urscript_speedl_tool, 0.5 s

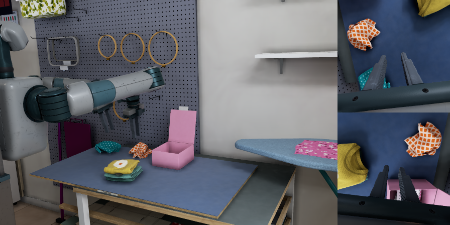R -200 475 1785, 2 99 16, 56 -14 82, 25. L -359 454 1856, 22 97 3, -48 14 -87, 36. Base. Camera 657, -1 20 98, 100 4 0

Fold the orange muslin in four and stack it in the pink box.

speedl(in_tool([0.001, 0.000, 0.000, 0.00, 0.00, 0.00]), a=5) # right
rq_move(206) # right
speedl(in_tool([-0.001, 0.000, 0.000, 0.00, 0.00, 0.00]), a=5) # left
rq_move(183) # left
set_base([0.004, 0.198, -0.001])
